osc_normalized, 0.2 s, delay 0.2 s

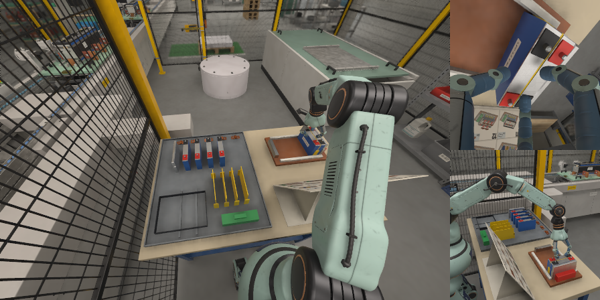R 566 -354 131, 1 -32 -95, -1 -95 32, 44, tips 0 -30 146, 26 15 147, -26 15 147. Base. Camera 44 200 705, 63 -9 -77, -14 -99 0

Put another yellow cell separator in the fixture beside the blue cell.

[-0.065, 0.132, 0.025, 0.028, 0.008, 0.001, 0.59, 0.000, -0.038, 0.000, 0.028, 0.013, -0.006, -0.030, 0.020, 0.001, 0.000, 0.000, 0.000]
